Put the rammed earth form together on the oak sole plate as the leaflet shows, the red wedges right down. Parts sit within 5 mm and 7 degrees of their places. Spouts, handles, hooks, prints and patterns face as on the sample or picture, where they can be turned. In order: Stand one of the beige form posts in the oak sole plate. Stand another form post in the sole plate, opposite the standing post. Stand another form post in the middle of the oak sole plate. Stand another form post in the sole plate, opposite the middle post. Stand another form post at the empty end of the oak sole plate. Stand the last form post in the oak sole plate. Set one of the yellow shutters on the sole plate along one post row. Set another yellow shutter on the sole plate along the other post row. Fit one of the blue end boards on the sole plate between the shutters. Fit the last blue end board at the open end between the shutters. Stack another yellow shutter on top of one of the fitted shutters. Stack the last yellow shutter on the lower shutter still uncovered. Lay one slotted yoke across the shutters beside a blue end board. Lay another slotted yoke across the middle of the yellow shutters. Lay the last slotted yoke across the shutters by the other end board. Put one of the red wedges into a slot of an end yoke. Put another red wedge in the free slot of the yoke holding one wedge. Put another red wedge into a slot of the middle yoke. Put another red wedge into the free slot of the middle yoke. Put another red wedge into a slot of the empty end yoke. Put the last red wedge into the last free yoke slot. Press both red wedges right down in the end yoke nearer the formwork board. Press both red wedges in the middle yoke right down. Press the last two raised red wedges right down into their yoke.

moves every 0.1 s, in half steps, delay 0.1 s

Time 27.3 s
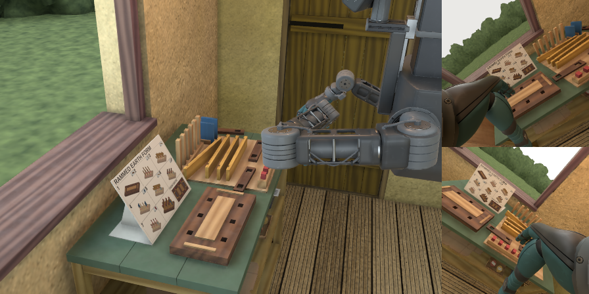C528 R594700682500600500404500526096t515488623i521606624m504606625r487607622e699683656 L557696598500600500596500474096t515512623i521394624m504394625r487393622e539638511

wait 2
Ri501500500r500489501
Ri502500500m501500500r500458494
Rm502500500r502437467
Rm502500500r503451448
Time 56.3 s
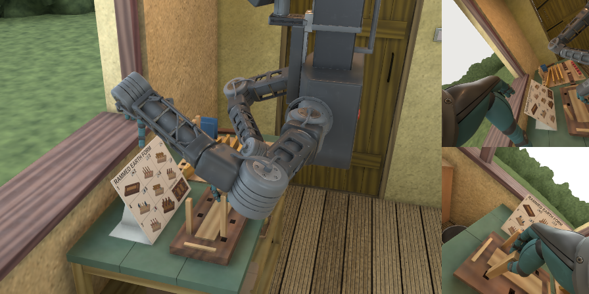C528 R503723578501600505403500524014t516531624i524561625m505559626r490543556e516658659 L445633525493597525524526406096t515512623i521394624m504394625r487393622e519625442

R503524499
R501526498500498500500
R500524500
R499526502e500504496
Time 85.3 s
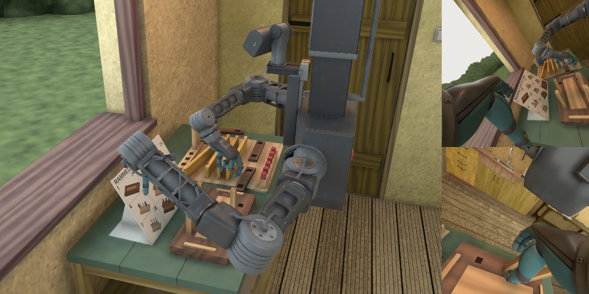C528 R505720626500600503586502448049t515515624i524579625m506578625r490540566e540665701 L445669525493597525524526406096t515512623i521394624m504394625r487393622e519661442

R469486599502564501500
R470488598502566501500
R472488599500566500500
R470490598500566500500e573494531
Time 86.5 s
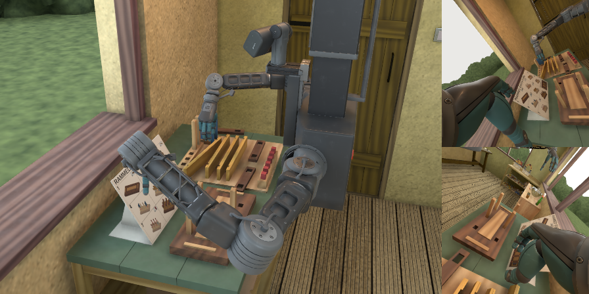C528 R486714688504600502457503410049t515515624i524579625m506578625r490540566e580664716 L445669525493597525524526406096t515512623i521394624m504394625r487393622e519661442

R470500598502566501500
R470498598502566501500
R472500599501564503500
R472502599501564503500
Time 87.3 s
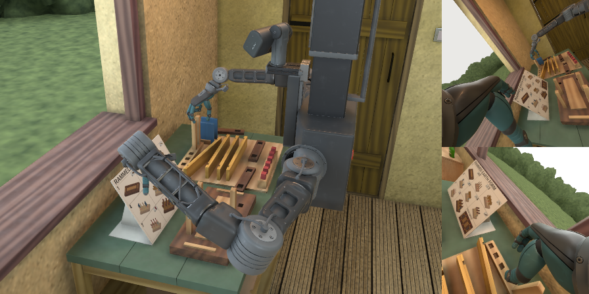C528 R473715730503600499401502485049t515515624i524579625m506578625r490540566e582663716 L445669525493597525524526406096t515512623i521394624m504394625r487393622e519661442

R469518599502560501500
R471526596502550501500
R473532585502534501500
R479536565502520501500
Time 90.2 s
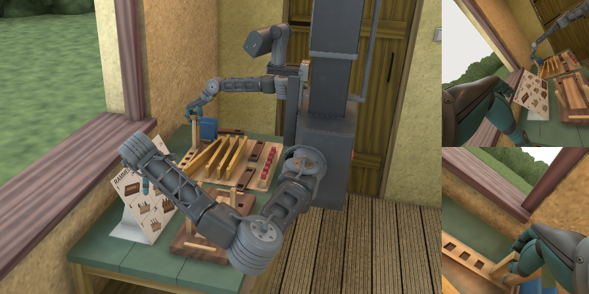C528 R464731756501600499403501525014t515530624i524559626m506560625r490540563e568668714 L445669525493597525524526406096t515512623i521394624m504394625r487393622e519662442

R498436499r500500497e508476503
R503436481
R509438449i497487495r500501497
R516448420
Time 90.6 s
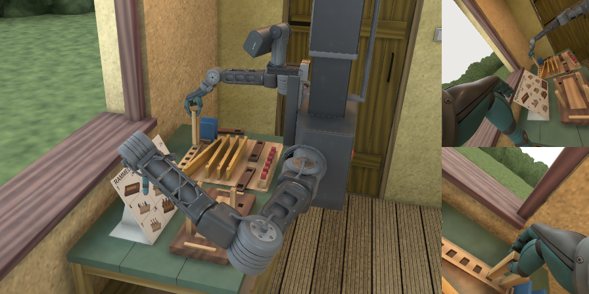C528 R465717751501600499403501525014t515530624i524559626m507560625r490541559e573663715 L445669525493597525524526406096t515512623i521394624m504394625r487393622e519661442

R518464402
R519478393r500501498
R518486390
R521492390
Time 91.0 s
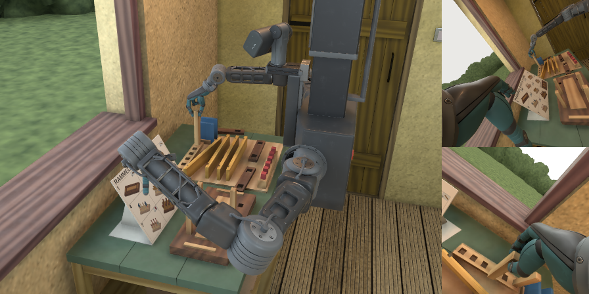C528 R469712729500600500403500525014t515530624i524559626m507560625r490542556e583662716 L445669525493597525524526406096t515512623i521394624m504394625r487393622e519661442

R521498390500502500500
R519500389
R519504389e511494498
R521506387498500499500
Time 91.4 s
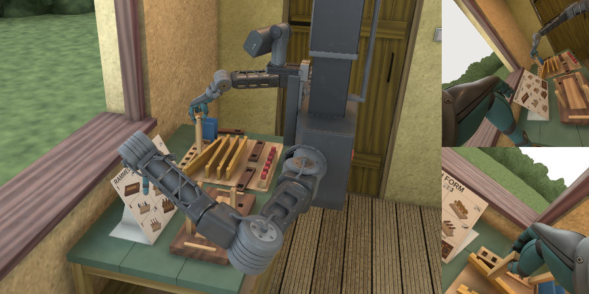C528 R475712703500600500403500526014t515530624i524559626m507560625r490542556e588662716 L445669525493597525524526406096t515512623i521394624m504394625r487393622e519661442

R519506389
R521510390498502499500
R519512389
R519514389
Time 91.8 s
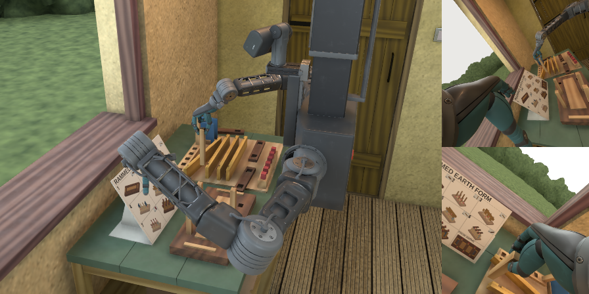C528 R480714679500600500404500527014t515530624i524559626m507560625r490542556e585662716 L445669525493597525524526406096t515512623i521394624m504394625r487393622e519661442

R521516390
R520518392498502499500e447494494
R518520390e436490492
R517522397t504524491r499501500e431494489
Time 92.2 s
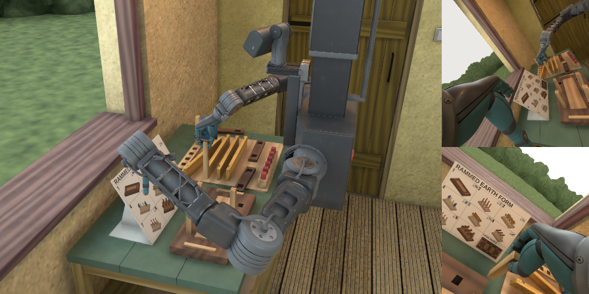C528 R484718656501600500404501528014t515530624i524559626m507560625r490542556e575661715 L445669525493597525524526406096t515512623i521394624m504394625r487393622e519661442

R518526407e430498483
R514524426 Le500500500
R510522452
R505514474
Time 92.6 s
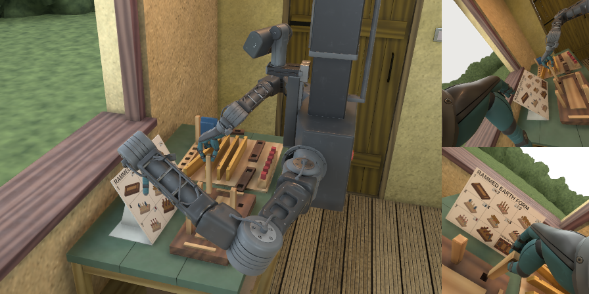C528 R487723643501600500404501528014t515530624i524559626m507560625r489543556e562660712 L445669525493597525524526406096t515512623i521394624m504394625r487393622e519661442

hold
hold
R499500502
hold
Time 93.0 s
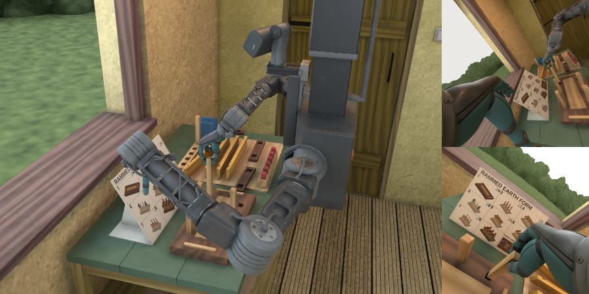C528 R487723642501600500404501528014t515530624i524559626m507560625r489543556e561661712 L445669525493597525524526406096t515512623i521394624m504394625r487393622e519661442

hold
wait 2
R501512498502506501500
R501526498502510501500
R501528498
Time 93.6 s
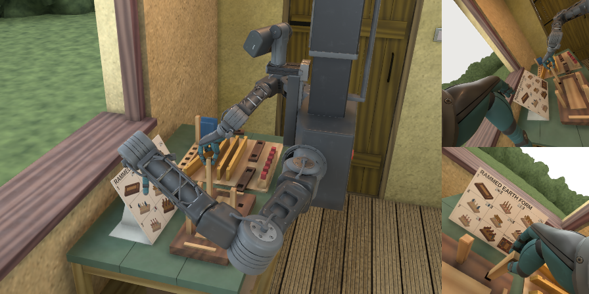C528 R488726642500600500405500532014t515530624i524559626m507560625r489543556e559662711 L445669525493597525524526406096t515512623i521394624m504394625r487393622e519661442

R500524500
R500526500
R500532500
R500532500
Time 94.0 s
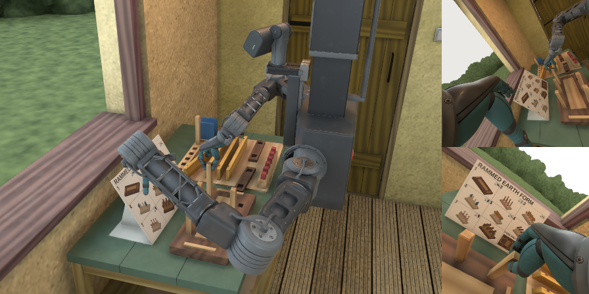C528 R488731642500600500405500532014t515530624i524559626m507560625r489543556e558665711 L445669525493597525524526406096t515512623i521394624m504394625r487393622e519661442

R500526500
R500516500
hold
hold
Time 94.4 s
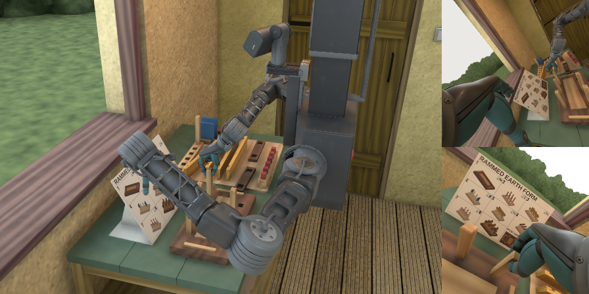C528 R487735642500600500405500532014t515530624i524559626m507560625r489543556e558666711 L445669525493597525524526406096t515512623i521394624m504394625r487393622e519661442

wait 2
Rt502512497i499493498m499494498
Rt499500500i500499500m500499500
Rt500498500i500502500m500502500
Rt500497500i500504500m500504500
Rt501491499i500513499m500511499r500499502
Rt501484500i499519499m500517500r501498506
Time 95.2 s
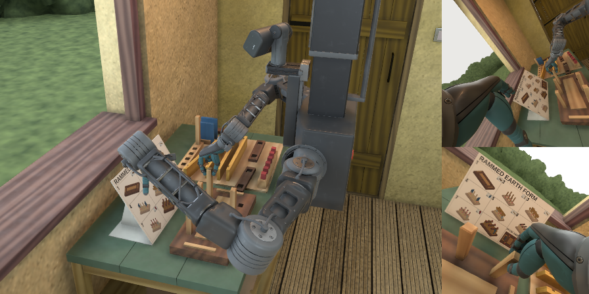C528 R488736642500600500405500532021t515527624i524563626m507564625r489543556e558667711 L445669525493597525524526406096t515512623i521394624m504394625r487393622e519661442

Rt500489500i499514499m500513500r501497507
Rt500495500r500499506
Ri500501500r500500504
hold
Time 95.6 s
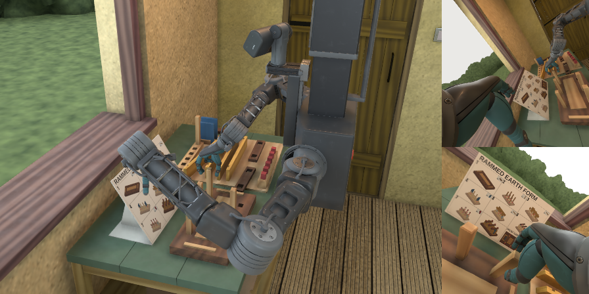C528 R488736642500600500405500532049t515515624i523579625m507578625r490540564e558667711 L445669525493597525524526406096t515512623i521394624m504394625r487393622e519661442

R500488500
R500466500
R497450508
R498450522
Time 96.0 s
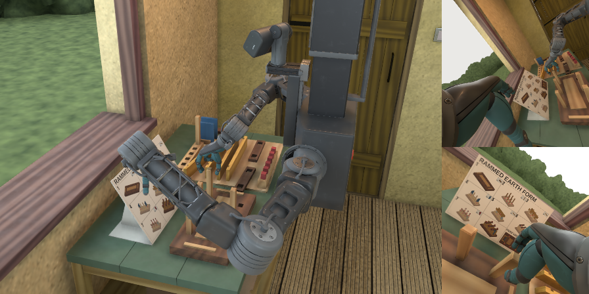C528 R487730642500600500405500532049t515514624i523579625m507579625r490541565e559664711 L445669525493597525524526406096t515512623i521394624m504394625r487393622e519661442

R494458546
R491470577
R486480598r500499501
R485486607500498500500
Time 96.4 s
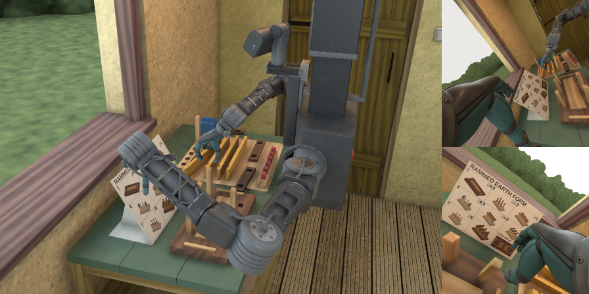C528 R486723654500600500405500532049t515514624i523579625m507579625r490541565e572663715 L445669525493597525524526406096t515512623i521394624m504394625r487393622e519661442

R485490607
R485492607500498500500
R485494607500498500500
R485494607500498500500
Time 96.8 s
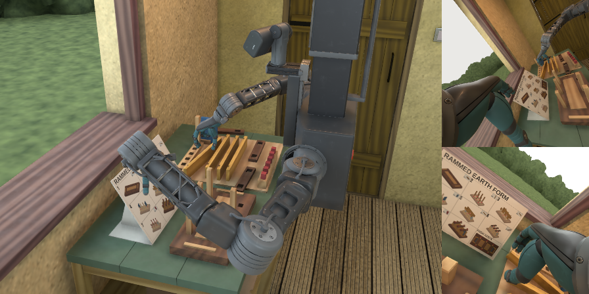C528 R482721677501600500405501531049t515514624i523579625m507579625r490540566e585664716 L445669525493597525524526406096t515512623i521394624m504394625r487393622e519661442

R487494606
R487496606500498500500
R485498607e514494500 Le500502500
R485498607502498501500
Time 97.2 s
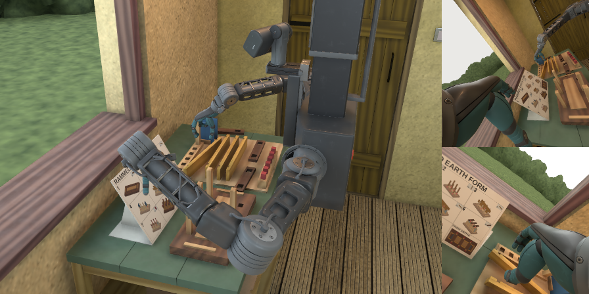C528 R478720702501600499404501529049t515514624i523579625m507579625r490540566e590664716 L445669525493597525524526406096t515512623i521394624m504394625r487393622e519661442

R484498606502498501500
R487502606500498500500
R485500605500498500500
R487502606502498501500
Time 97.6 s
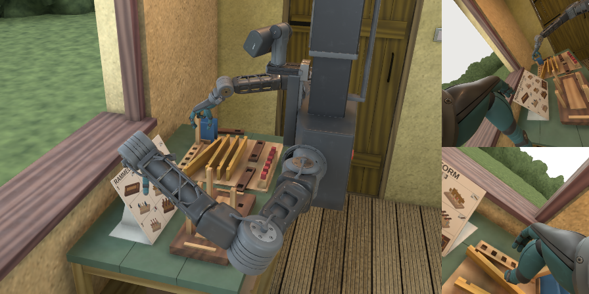C528 R475720724501600499404501527049t515514624i523579625m507579625r490540566e588664716 L445669525493597525524526406096t515512623i521394624m504394625r487393622e519662442

R485504607502498501500
R487506606500498500500
R485506605500498500500e452496497 Le499500502
R485508605502498501500e443498496
